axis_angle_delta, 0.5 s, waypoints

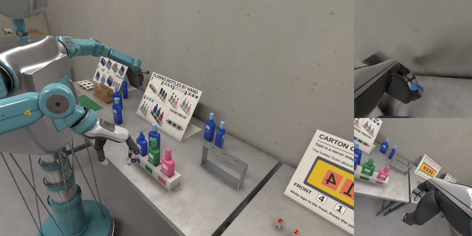R 452 -380 309, 0 -1 -100, 97 26 0, 48, tips 15 15 125, 21 78 126, 4 78 126. L 337 737 86, 0 0 -100, 3 -100 0, 17, tips 15 -29 124, 21 -61 125, 4 -61 125. Base. Camera 603 -830 708, 2 87 -50, 100 1 5

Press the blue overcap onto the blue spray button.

right position: 0.0 0.0 0.0; gripper: 4.8; thumb: 0.0 0.0 0.0; index: 0.0 0.0 0.0; middle: 0.0 0.0 0.0
left position: 0.6 -3.5 12.1; rotation: -0.02 0.04 -1.00 12.5; gripper: 0.3; thumb: 0.1 -1.0 -0.2; index: 0.0 0.6 -0.2; middle: 0.0 0.3 -0.1
base: 0.0 0.0 0.0
